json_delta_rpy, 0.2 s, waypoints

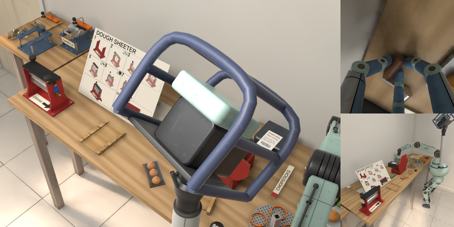R 709 -13 870, 21 -4 -98, -95 23 -22, 22, tips 0 -19 148, 13 14 148, -14 13 149. Base. Camera -434 28 2076, 64 35 -69, 47 -88 0

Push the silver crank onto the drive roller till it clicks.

{"arm": {"position": {"x": -1.2, "y": 0.4, "z": -3.8}, "rotation": {"roll": 0.0, "pitch": 0.2, "yaw": 0.0}, "grip": 0.05, "thumb": {"thumb_x": 0.0, "thumb_y": 20.6, "thumb_z": -11.2}, "index": {"index_x": -0.8, "index_y": -5.3, "index_z": -0.9}, "middle": {"middle_x": 2.4, "middle_y": -6.5, "middle_z": -1.5}}, "base": {"forward": 0.0, "left": 0.1, "turn_left": 0.0}}
